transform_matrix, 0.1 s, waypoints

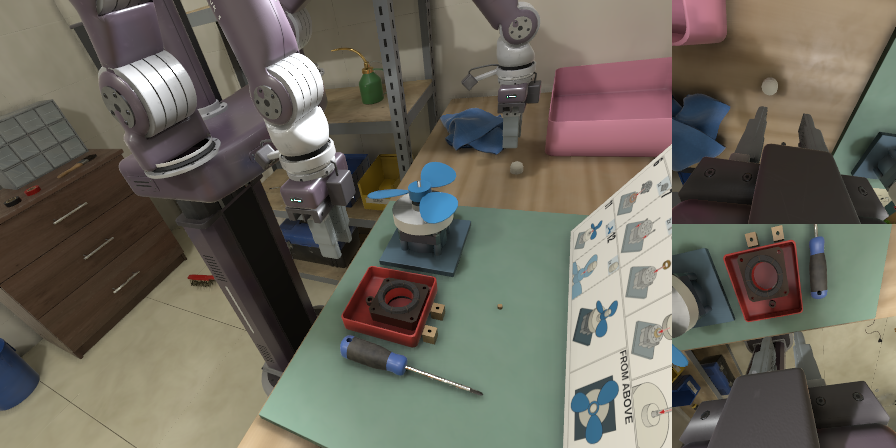R 329 -210 173, 1 0 -100, -1 -100 0, 26. L 518 262 102, -1 -1 -100, -3 -100 1, 42. Base. Camera 584 -545 497, -49 66 -57, 87 43 -24
right matrix: 1.000 -0.014 0.007 0.329 -0.014 -1.000 0.004 -0.210 0.007 -0.004 -1.000 0.173; gripper: 0.026
left matrix: 0.999 -0.033 -0.007 0.518 -0.033 -0.999 -0.010 0.262 -0.007 0.011 -1.000 0.102; gripper: 0.042
base: 0.000 0.000 0.000

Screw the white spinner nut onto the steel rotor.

right matrix: 1.000 -0.017 0.009 0.329 -0.017 -1.000 -0.001 -0.210 0.009 0.001 -1.000 0.172
left matrix: 0.997 -0.078 -0.002 0.525 -0.078 -0.997 -0.002 0.280 -0.002 0.002 -1.000 0.081
